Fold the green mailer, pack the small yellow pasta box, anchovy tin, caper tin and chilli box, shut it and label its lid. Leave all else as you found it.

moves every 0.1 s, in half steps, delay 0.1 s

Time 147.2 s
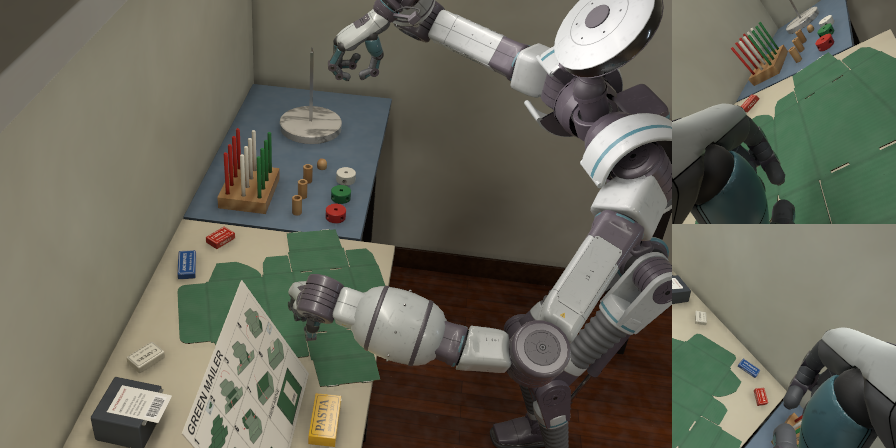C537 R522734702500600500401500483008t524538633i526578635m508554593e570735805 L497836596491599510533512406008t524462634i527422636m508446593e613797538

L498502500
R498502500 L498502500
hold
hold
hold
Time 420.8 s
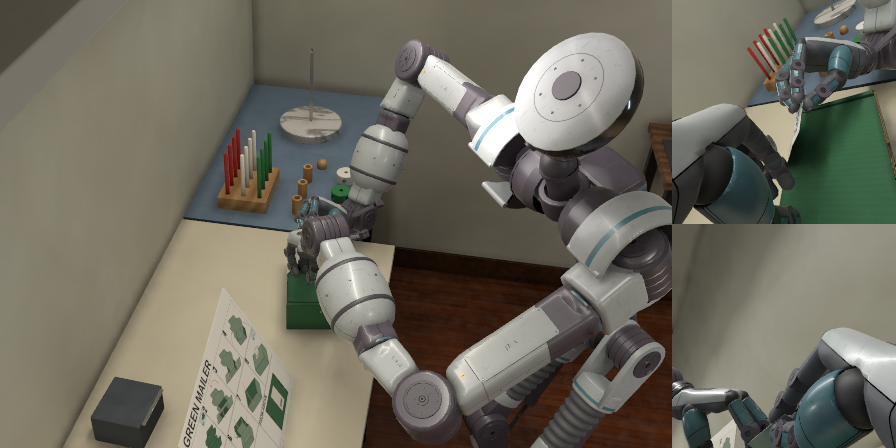C537 R504821661481501402423438514000t522548652i530564655m506566654e570749757 L497824630498600506550506414018t521461653i530422655m506422654e556798504

R532526500494502474500 L496506524
R523528501493502471500 L496506526
R514526502492504471500e496496500 L496506526
R508524501494504478500 L496508526
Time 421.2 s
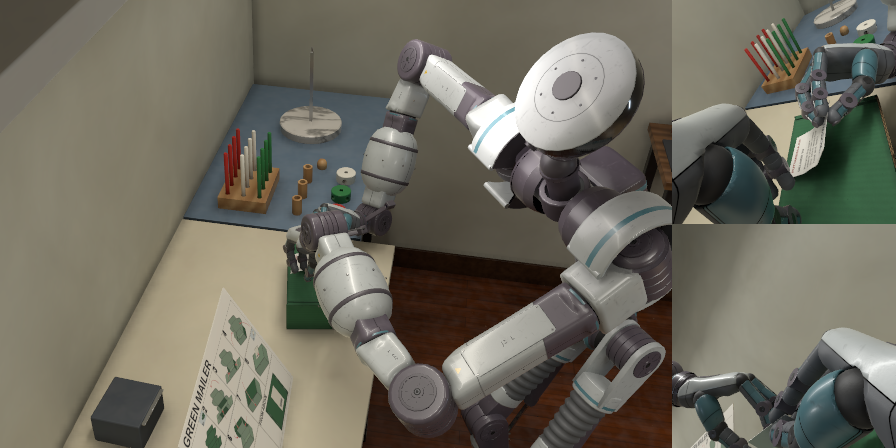C537 R509827661480500402413454518000t522548652i530564655m506566654e571748757 L496826636499600506550506414018t521461653i530422655m506422654e554798509

R504518500496504483500 L495506524
R503514499498504488500 L496510524
R500506500 L496504524
R500504500499500497500 L498504514499498502500
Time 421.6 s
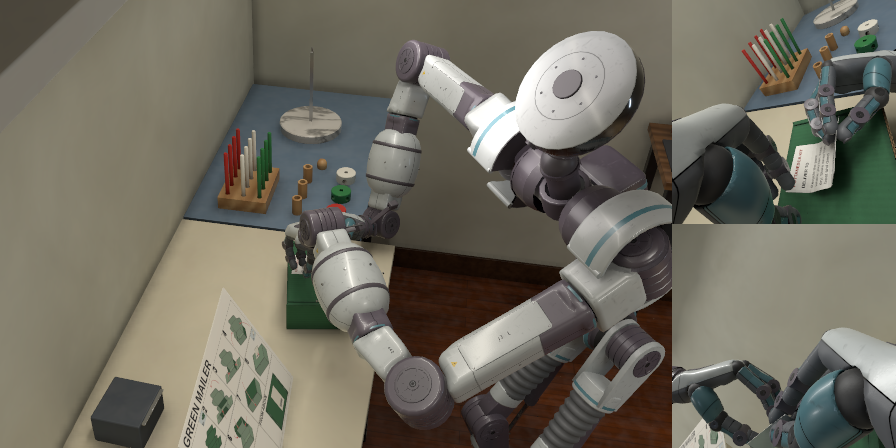C537 R510830661477500403409465522000t522548652i530564655m506566654e570748757 L495827641499600507550506414018t521461653i530422655m506422654e553799514

hold
hold
hold
R503500499 L501506513
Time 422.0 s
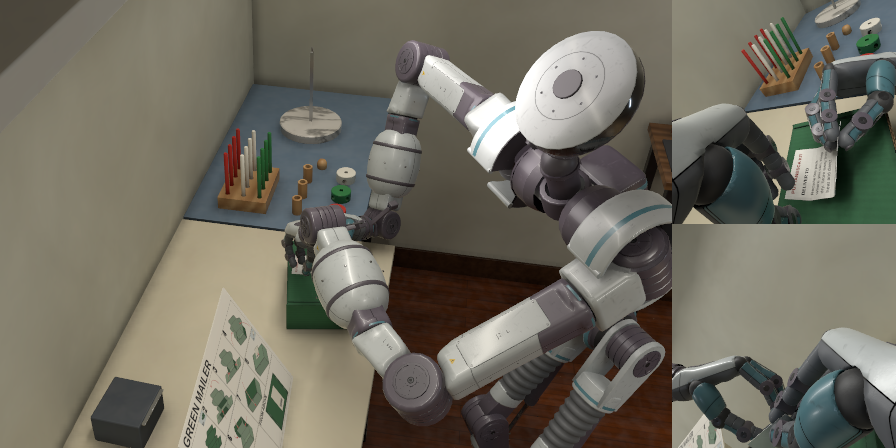C537 R510831661477500403409466522000t522548652i530564655m506565654e570748757 L495828642498600506551506414018t521461653i530422655m506422654e553799514

R504500500500496500500 L501512529
R505500498500494500500 L501516535e490502524
R505500498500494500500 L500516532e482486517
R505500498500496500500 L500516532e478470511
